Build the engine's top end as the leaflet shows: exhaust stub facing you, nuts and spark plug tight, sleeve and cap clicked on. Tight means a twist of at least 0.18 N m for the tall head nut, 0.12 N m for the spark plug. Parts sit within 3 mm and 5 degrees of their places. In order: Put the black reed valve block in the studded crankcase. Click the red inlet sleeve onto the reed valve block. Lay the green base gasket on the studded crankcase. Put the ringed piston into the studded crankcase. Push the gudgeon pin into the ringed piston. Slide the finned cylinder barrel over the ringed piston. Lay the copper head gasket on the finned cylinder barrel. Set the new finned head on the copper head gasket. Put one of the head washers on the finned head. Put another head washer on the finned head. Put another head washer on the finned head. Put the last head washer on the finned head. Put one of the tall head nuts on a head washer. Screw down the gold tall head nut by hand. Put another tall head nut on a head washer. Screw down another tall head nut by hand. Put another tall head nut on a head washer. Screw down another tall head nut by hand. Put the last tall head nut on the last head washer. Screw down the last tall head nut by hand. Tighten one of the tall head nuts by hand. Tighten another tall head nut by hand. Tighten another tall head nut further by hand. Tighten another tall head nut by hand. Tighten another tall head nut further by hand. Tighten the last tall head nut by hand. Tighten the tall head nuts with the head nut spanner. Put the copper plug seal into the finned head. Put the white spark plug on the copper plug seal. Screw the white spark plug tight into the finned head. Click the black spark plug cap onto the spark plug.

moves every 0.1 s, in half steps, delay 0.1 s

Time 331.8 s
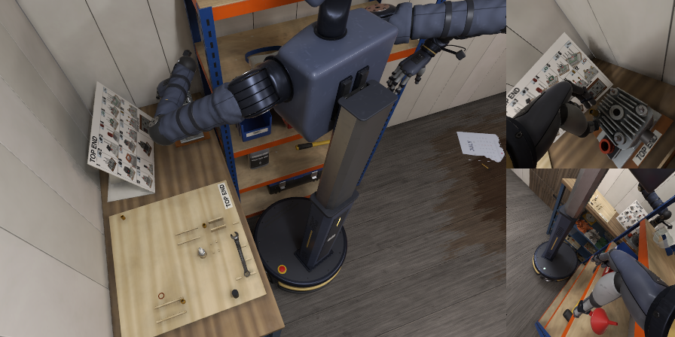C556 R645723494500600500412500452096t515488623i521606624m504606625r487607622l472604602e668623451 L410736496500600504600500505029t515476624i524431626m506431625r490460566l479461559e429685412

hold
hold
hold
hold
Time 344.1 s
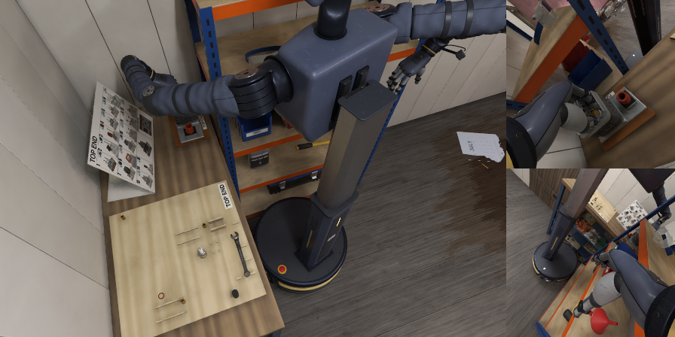C556 R646723494500600500412500452096t515488623i521606624m504606625r487607622l472604602e668623451 L411736497499600507403501475010t516468625i524442625m506444625r490457556l478458551e425671426

L499498494502392491500t500510499r500502506l501502505
L500498498503402493500t500506500r500501504l500501503
L500500500501412494500t500501500r500503504l501502505
L500500502501420494500t500498501m500499501r500502504
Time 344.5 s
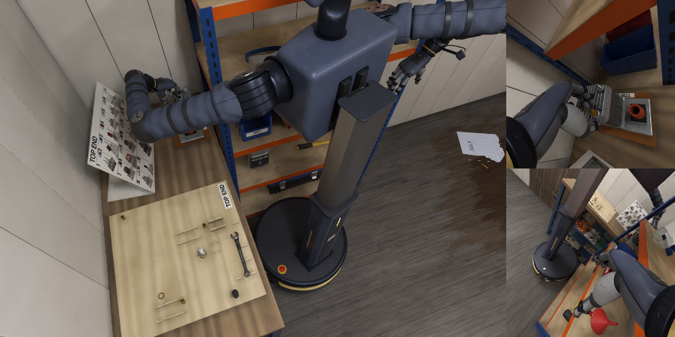C556 R645723493500600500412500452096t515488623i521606624m504606625r487607622l472604602e668623451 L410736496499600506448505415030t515477624i524432625m506432625r490458561l478459555e421672402

L500500500501428496500t500498500
L500500500503436495500r500500502l500500502
L502500500503438495500r500499502e507512478
L504500499501434494500e520544479
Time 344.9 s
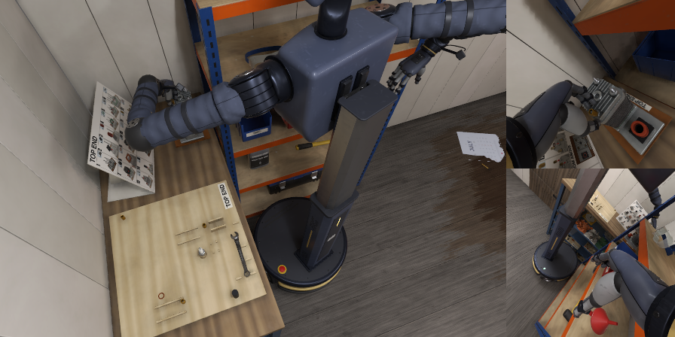C556 R645723494500600500412500452096t515488623i521606624m504606625r487607622l472604602e668623451 L410736496500600507500507400029t515475624i524432625m506431626r490460565l479461559e421669393

L500500500501428494500e530566489
L498500502501422496500e535572502
L498500500499410496500
L498500500499398494500
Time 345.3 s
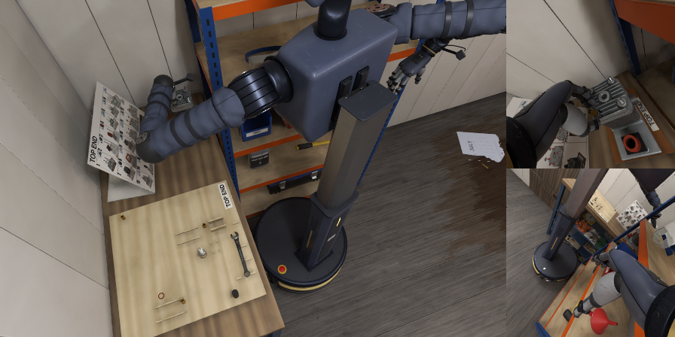C556 R645723494500600500412500452096t515488623i521606624m504606625r487607622l472604602e668623451 L411736496501600508550506414029t515475624i524432625m506431626r490459566l479461559e426680391

L498500500500392492500
L498502500500390492500
L500502500498388492500e539538598
L502502500498394492500
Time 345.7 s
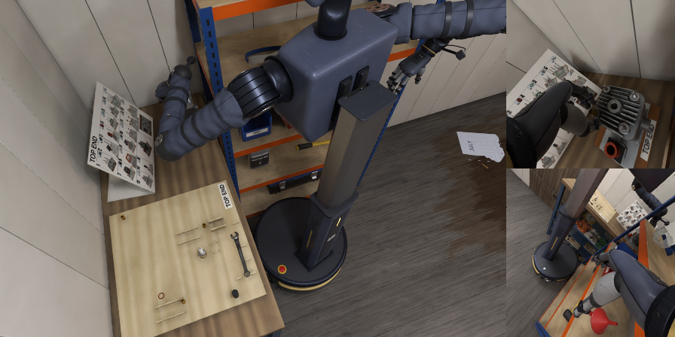C556 R645723494500600500412500452096t515488623i521606624m504606625r487607622l472604602e668623451 L410736496500600510597502474029t515475624i524431625m506431626r490459566l479461559e434693404

L502500500497432495500
L504500499495474497500
L502500498
hold
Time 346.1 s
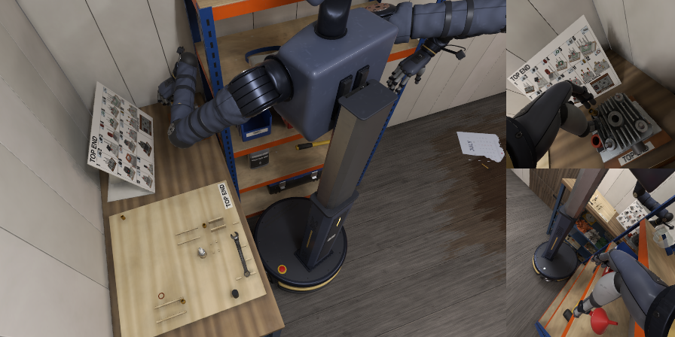C556 R646723494500600500412500452096t515488623i521606624m504606625r487607622l472604602e668623451 L411736496500600509597498525029t515475624i524431625m506431626r490459566l479461559e440697418

L500500498500500500500
Le494496499
hold
hold
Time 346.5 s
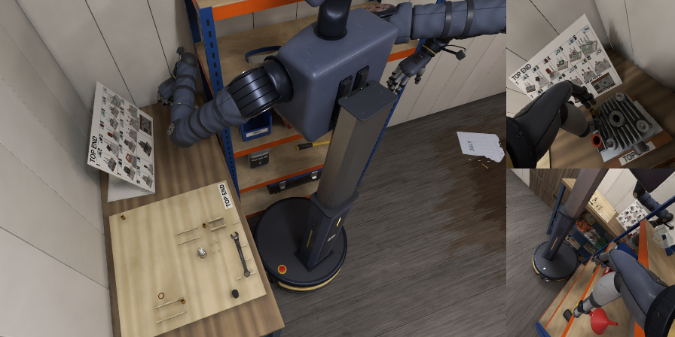C556 R645723494500600500412500452096t515488623i521606624m504606625r487607622l472604602e668623451 L411736496500600509597498525029t515475624i524431625m506431626r490459566l479461559e439697418

L500500500t500496500i500503500m500506499
hold
Li500503501m500505500
Lt500496500i500503500m500504500
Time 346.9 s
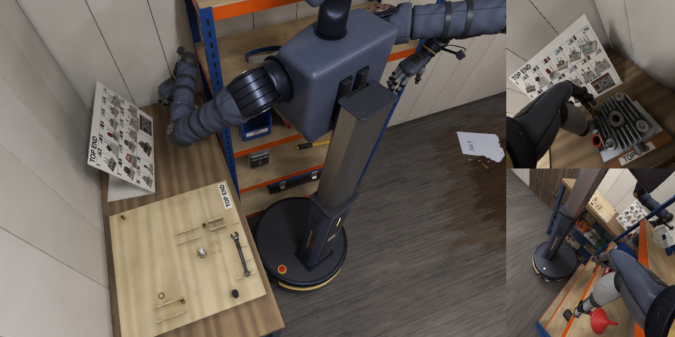C556 R645723494500600500412500452096t515488623i521606624m504606625r487607622l472604602e668624451 L411736496500600508597498525022t515472624i524434625m506436625r490459566l479461559e439697418

Li500505500m500504500
Lt500497500i500505500m500505500
Lt499497500i500505500m500505500
Lt499496500i500505500m500501500
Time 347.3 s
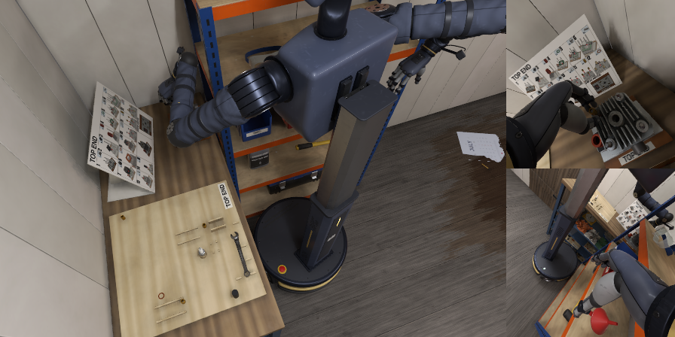C556 R645723494500600500412500452096t515488623i521606624m504606625r487607622l472604602e668624451 L411736496500600508597498525014t516468624i524439625m506441625r490459566l479461559e439697418

Lt500496500i500504500m500499500
Lt500496500i499500500
Lt501497499i499503499m500503499r500500499
Lt501493497i499505498m500506498r500500497l500500497
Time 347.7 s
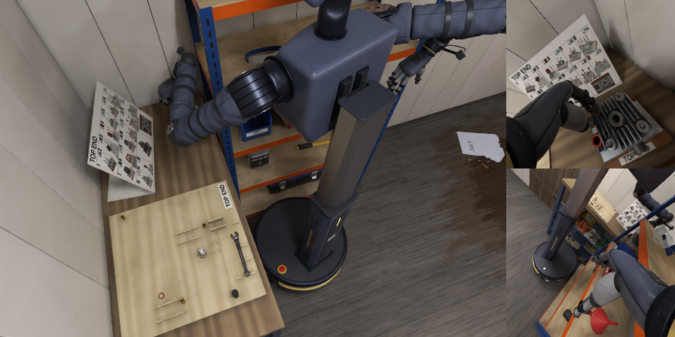C556 R645723494500600500412500452096t515488623i521606624m504606625r487607622l472604602e668624451 L410736496500600509597498525009t515465624i524442626m506441626r490459566l479461559e439697418

L500500500500520502500t501491497i499507498m500507498l501500497
L498500500499564506500t501491497r500500497
L500500500500596508500t501490497i499506498m500506498r500500497l501499498
L500500500500608508500r500500497l500500498e458456405
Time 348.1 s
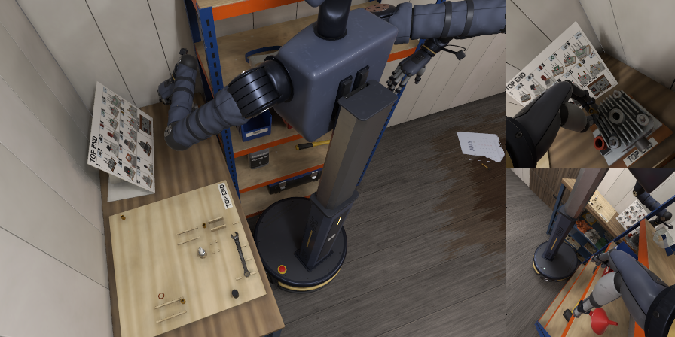C556 R645723494500600500412500452096t515488623i521606624m504606625r487607622l472604602e668624451 L410736496500600508599499513006t515464624i524443625m506443625r490460564l479461557e437695412

L500500500500610508500t501488496m499506497r500500497l500500498
L500500502500610508500t501487495i498506497m499507496r500500497l500500498
L502500502502602508500t501485494i498507497l500499498e464432449
L500500502501586506500t501486495r500499497l500499498
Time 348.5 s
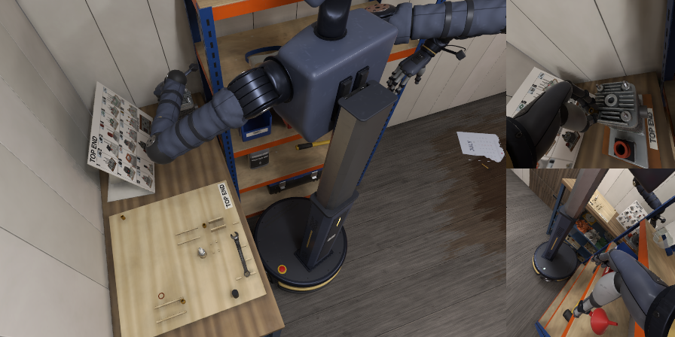C556 R645723493500600500412500452096t515488623i521606624m504606625r487607622l472604602e668623451 L410737496499600507571505430004t516463623i524444625m506444625r490460560l479460554e429685394

L500500502501574504500m500507497l500499498
L500500502501570504500
L500500502501568506500t500487495r499499499l500499499
L500500502501564506500
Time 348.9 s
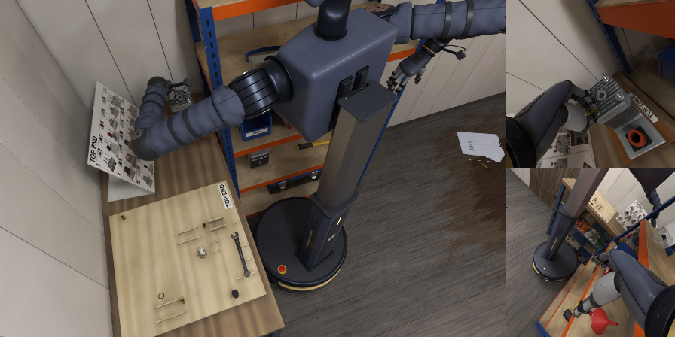C556 R645723493500600500412500452096t515488623i521606624m504606625r487607622l472604602e668623451 L410737496500600508519508402003t515463623i524444625m506444625r490459557l478459551e423674391

L500500502499564506500
L500500502499572506500
L502500502499578506500
L503500503499584506500
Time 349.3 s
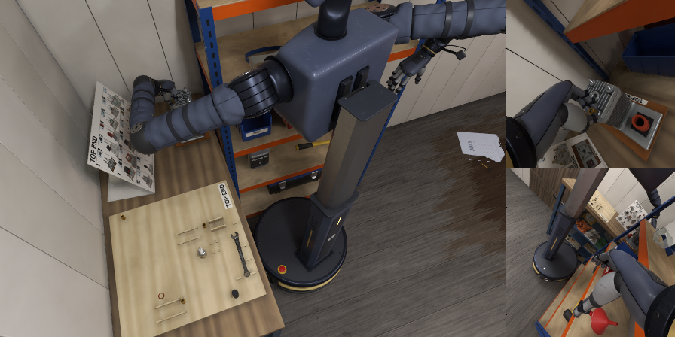C556 R645723494500600500412500452096t515488623i521606624m504606625r487607622l472604602e668623451 L410737496499600508469507405003t515463623i524444625m506445625r490458556l478458551e422673396

L503500503499596506500
L502500502500606508500
L504500501498610509500
L504498501495598507500
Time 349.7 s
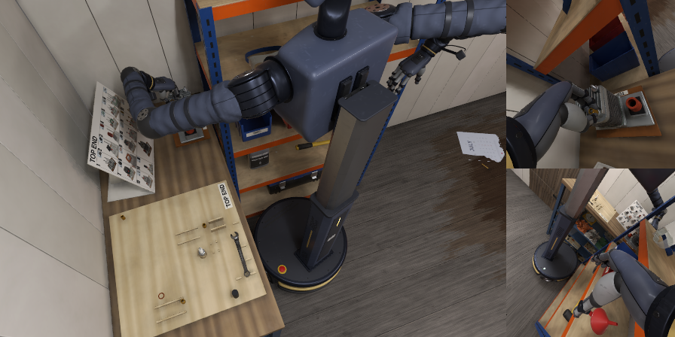C556 R645723493500600500412500452096t515488623i521606624m504606625r487607622l472604602e668623451 L410737496499600510415504447003t515463623i524444625m506445625r490458556l478458551e424675414

L504498501497558505500
Lt499486495r500499499
hold
L504498499
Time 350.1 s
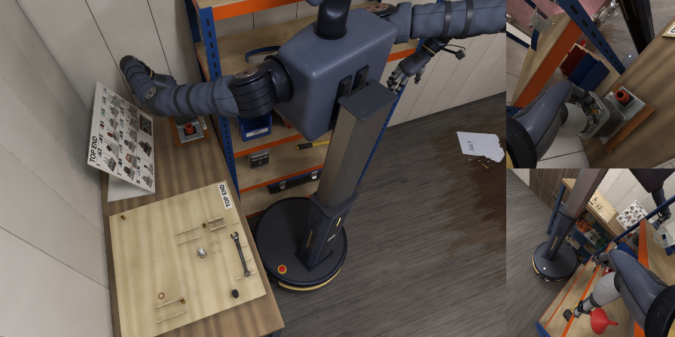C556 R645723494500600500412500452096t515488623i521606624m504606625r487607622l472604602e668623451 L410736496499600510401500490003t516464623i524444625m506446625r490458556l478458551e427672429

Lt499490497i499504499m500503498
L504500501498498500500t500498500i500501500m500501500
Lt500501500i500499500m500499500
Lt500502500i500497500m500497500
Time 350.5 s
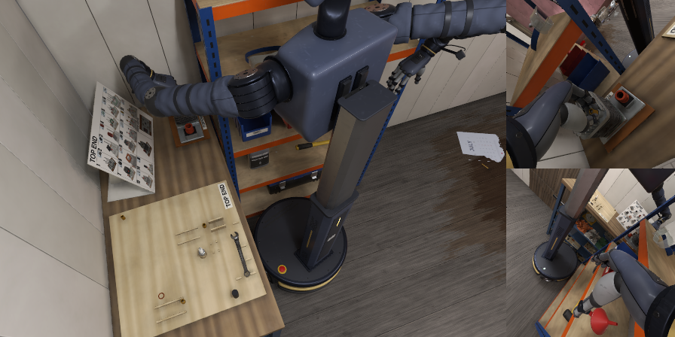C556 R645723494500600500412500452096t515488623i521606624m504606625r487607622l472604602e668623451 L410736496499600509401500489005t516465624i524444625m506446625r490457556l478458551e427672429

L502502500500486498500t500502499i500496500m500496500e493498485
L500502500499444494500t500504499i500494500m500492500r500501501l500500501
L500502498500408492500t499509500i500491500m500489500r500501504l500502504
L499500494502394489500t499510500i500492500l500501503
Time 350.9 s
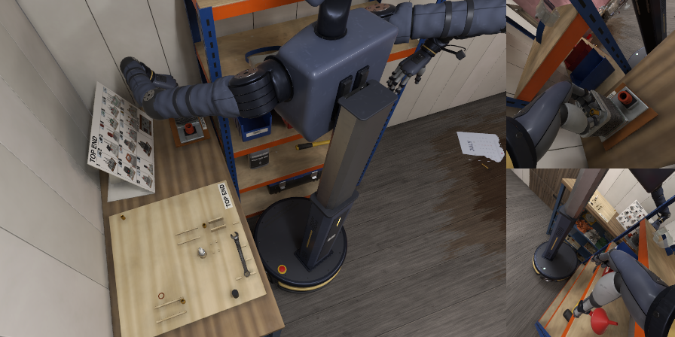C556 R645723494500600500412500452096t515488623i521606624m504606625r487607622l472604602e668623451 L410737497499600509402501479012t516468624i524441625m506442625r490457556l478458551e425673424

L499498494502394489500t500504501r500501506l501502505e488504386
L500498498502402489500i500498501m501498501l500500503
L502498500502412491500r500500503l500500503
L502500502501420494500t500499500r500500502l500500502
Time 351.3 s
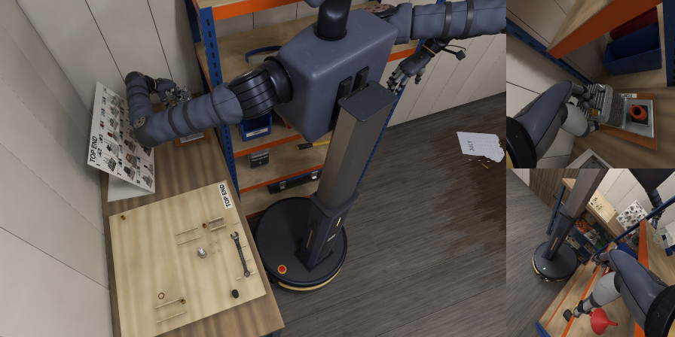C556 R645723493500600500412500452096t515488623i521606624m504606625r487607622l472604602e668623451 L410737496500600508451507413029t515476624i524432625m506432625r490459562l478460557e423675401

L500500502503428493500r500500502
L502500500503434493500r500500502l501500501e509512469
L503500497501434494500l501500501e521542477
L502500500501426494500r500501501e536568486
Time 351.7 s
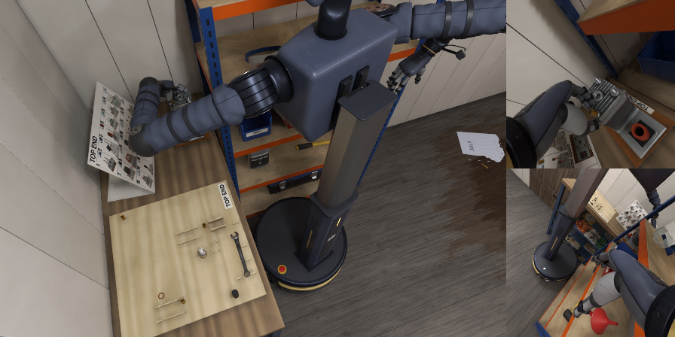C556 R645723494500600500412500452096t515488623i521606624m504606625r487607622l472604602e668623451 L411737496500600509505509401029t515475624i524432626m507431626r490459565l478460559e423674391

L498500502501420494500l500501501e551588501
L498500502500412492500e558590520
L498500498500400490500
L498500498500390490500
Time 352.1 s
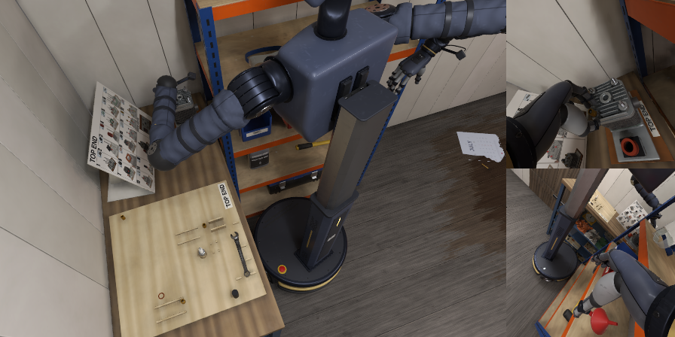C556 R645723494500600500412500452096t515488623i521606624m504606625r487607622l472604602e668623451 L411737496501599510559508420029t515475624i524432626m507431626r490460566l478461560e433690391

L498502500500388492500
L500502500498390490500
L502500500498392490500
L502500502496418493500
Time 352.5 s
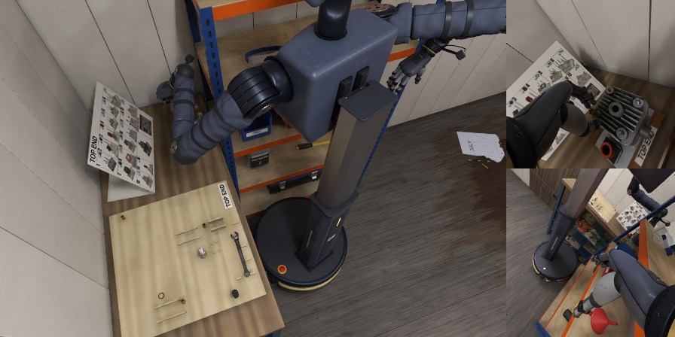C556 R645723494500600500412500452096t515488623i521606624m504606625r487607622l472604602e668623451 L410736496500599512599502488029t515475624i524432626m507431626r490460566l478461560e444703408

L504502501497462497500
Le498496511
hold
hold
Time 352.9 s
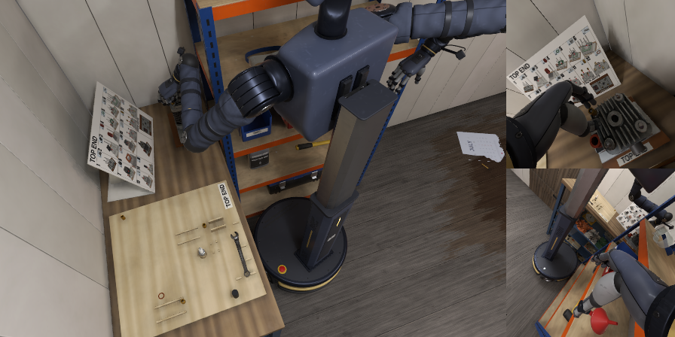C556 R646723494500600500412500452096t515488623i521606624m504606625r487607622l472604602e668623451 L411737496499599511597499525029t515475624i524432626m507431626r490460566l478461560e449705419

L500500500t500499500i500502500m500502500
Lt500495500i500506500m500506500
Li500506500
Lt500495500i500507500m500506500
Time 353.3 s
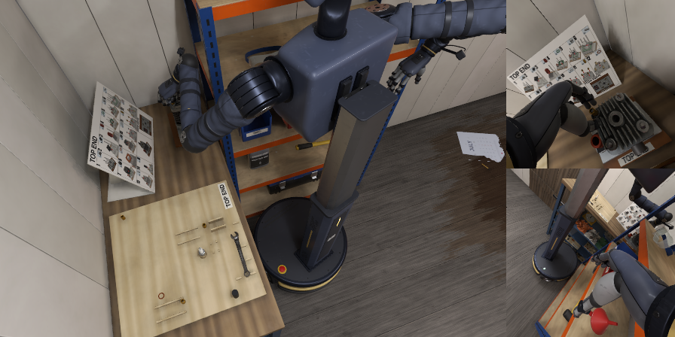C556 R645723494500600500412500452096t515488623i521606624m504606625r487607622l472604602e668623451 L411737496499599511597499525025t515474624i524434626m507434626r490460566l478461560e448705419

Lt500496500i500507500m500506500
Lt500496500m500506499
Lt500496500
Lt500496500m500501500
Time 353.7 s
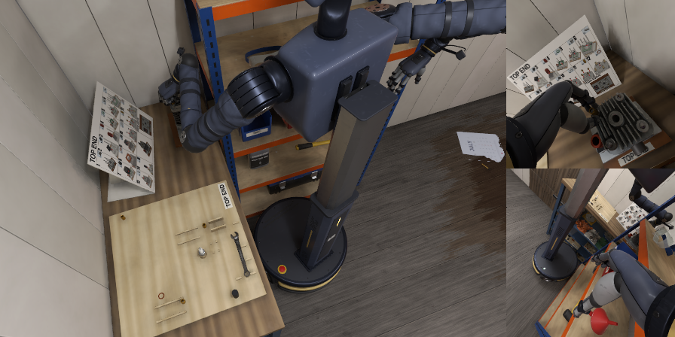C556 R645723494500600500412500452096t515488623i521606624m504606625r487607622l472604602e668623451 L410736496499599511597499525011t515468624i524442626m507441626r490460566l478461560e448705419

Lt500496500i499501499
Lt500496499i499505499m500503499l501500499
Lt501490496i498508497m499507497r500500497l501500497
Lt501488495i498510497m499508496
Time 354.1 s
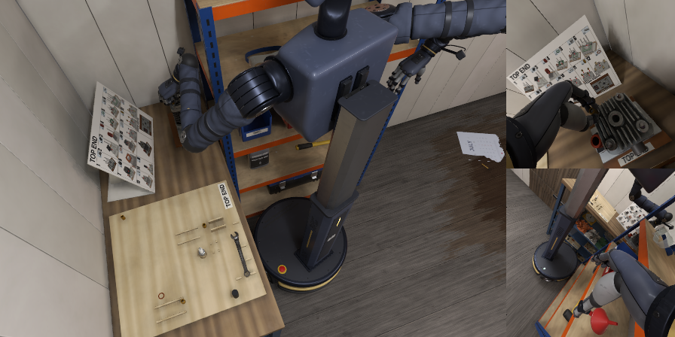C556 R645723494500600500412500452096t515488623i521606624m504606625r487607622l472604602e668623451 L411736496499599511597499525007t515464624i524443626m507442626r490460566l479461559e448705419

Lt501491497i498507498m499506497r500500497l501500497
L500498500498528502500t501490497i499508498m500506498r500500497l501499497
L500498500499572506500r500500497
L500500500500600510500r500500497l500500498
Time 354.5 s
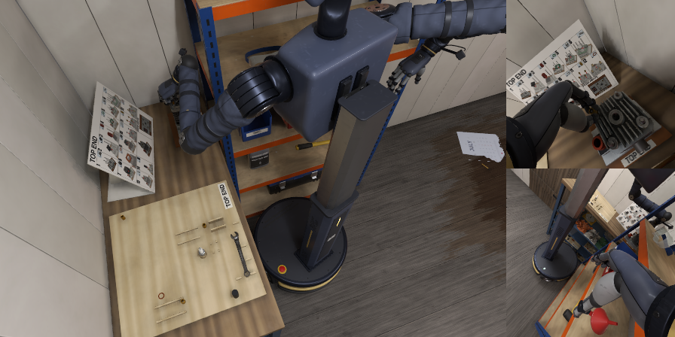C556 R645723494500600500412500452096t515488623i521606624m504606625r487607622l472604602e668623451 L410737496499600510600500509004t515464624i524445626m506444625r490460561l479460555e447704416

L500500500501608512500m500506497r500499497l500500498e449458401
L500500500499608513500t501488496l500500498
L500500502498608511500t501487496i497507497m500507497r500499498l500499498
L502500502498602509500t501486496i497508497m500508497r500499498
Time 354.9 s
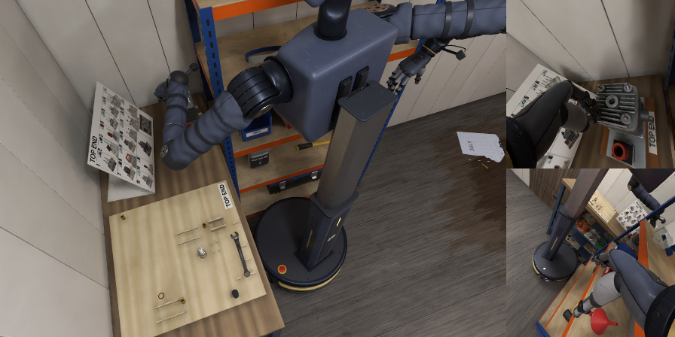C556 R645723493500600500412500452096t515488623i521606624m504606625r487607622l472604602e668623451 L410737496498600509575508435003t515464624i525446626m506444625r490460558l479460553e437697396

L502500502500588508500l500499499e454430469
L502500502502580508500t501488496i498507497m500507496r499499499l500499499
L500500500499574506500t501491497i499505498m500505497r499499499
L500500500499572506500t501494498i499504499m500504498r500498499
